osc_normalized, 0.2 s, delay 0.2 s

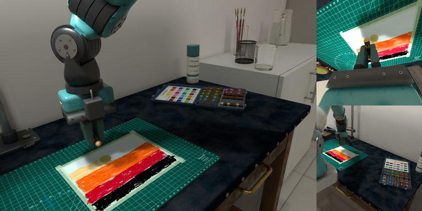R 660 249 72, 1 0 -100, -13 -99 0, 11. Camera 249 411 315, 70 -59 -40, -66 -75 -4

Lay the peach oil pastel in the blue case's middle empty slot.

[-0.020, -0.281, 0.007, 0.001, 0.000, 0.106, 0.82]
